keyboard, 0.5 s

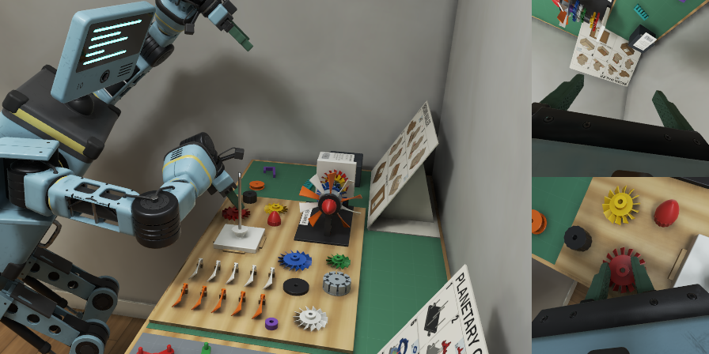R -71 657 1350, 47 85 23, 41 2 -91, 34. L -51 235 1483, 70 71 8, -11 0 99, 110. Base. Camera 1503, 1 39 92, 100 -2 0

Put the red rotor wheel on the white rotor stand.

R> f9
